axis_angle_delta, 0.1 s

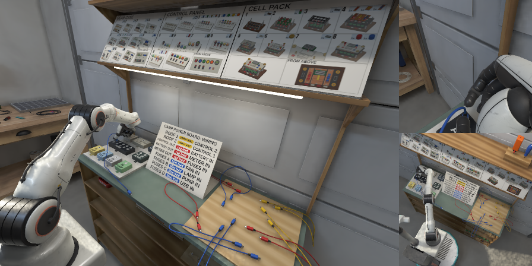R 679 565 76, -34 49 -80, 82 58 1, 8, tips 24 46 156, 25 88 156, 9 62 101, -14 58 91, -31 56 81. Base. Camera 11 -547 662, 78 48 -40, 55 -83 6

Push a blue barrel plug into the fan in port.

position: 0.8 -1.2 1.3; rotation: 0.33 -0.43 -0.84 1.3; gripper: 1.0; thumb: 0.0 -0.2 -0.1; index: -0.1 0.2 0.0; middle: 0.0 0.0 0.3; ring: 0.0 -0.1 0.2; little: 0.0 0.0 0.2
base: 0.0 0.0 0.0
